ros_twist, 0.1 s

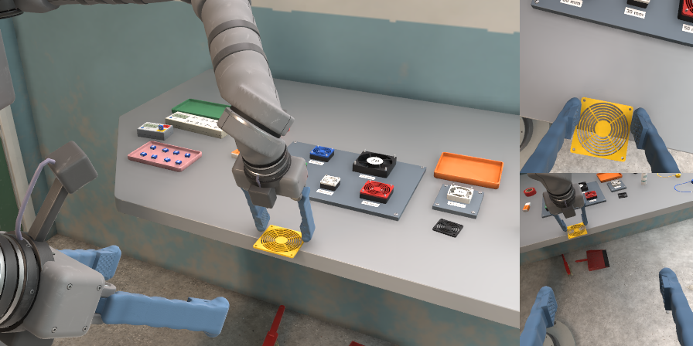R 546 -272 192, 31 75 -58, 93 -37 1, 124. L 588 111 26, 7 44 -90, 99 -16 0, 62. Camera 747 -659 537, -22 86 -47, 97 24 -1

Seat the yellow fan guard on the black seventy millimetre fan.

right_twist: {linear: {x: 0.000, y: 0.000, z: 0.000}, angular: {x: 0.00, y: 0.00, z: 0.00}}
right_gripper: {position: 0.124}
left_twist: {linear: {x: 0.000, y: 0.000, z: 0.000}, angular: {x: 0.00, y: 0.00, z: 0.00}}
left_gripper: {position: 0.079}
